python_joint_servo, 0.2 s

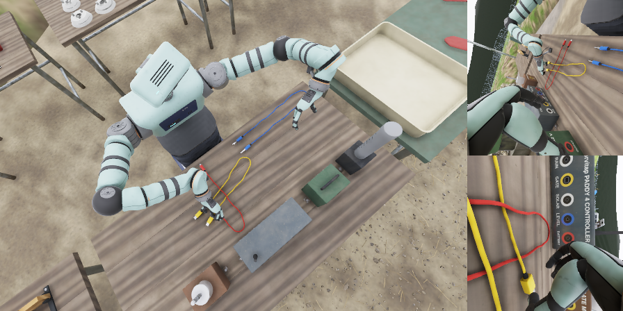R joints 126 55 -111 119 76 -90 97, 575 -152 33, 21 -53 -82, 93 37 0, 29, tips 13 8 94, 14 63 91, 5 36 62. L joints 85 91 -32 85 160 -108 -35, 546 350 253, 34 0 -94, 0 100 0, 81, tips 13 10 103, 18 -89 104, 3 -90 105. Torso joints 110. Base. Camera 740 -49 944, -33 14 -93, 61 79 -10
right.servo_j([2.195, 0.955, -1.939, 2.081, 1.331, -1.571, 1.688])
right.gripper.move(0.029)
right.move_thumb(0.013, 0.008, 0.094)
right.move_index(0.014, 0.063, 0.091)
right.move_middle(0.005, 0.036, 0.062)
left.servo_j([1.480, 1.592, -0.560, 1.488, 2.797, -1.881, -0.603])
left.gripper.move(0.081)
left.move_thumb(0.013, 0.010, 0.103)
left.move_index(0.018, -0.089, 0.104)
left.move_middle(0.003, -0.090, 0.105)
torso.move(0.110)
base.move(0.000, 0.000, 0.000)

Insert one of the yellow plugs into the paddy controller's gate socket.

right.servo_j([2.188, 0.954, -1.940, 2.081, 1.321, -1.569, 1.692])
right.gripper.move(0.023)
right.move_thumb(0.013, 0.010, 0.094)
right.move_index(0.014, 0.060, 0.090)
right.move_middle(0.006, 0.036, 0.062)
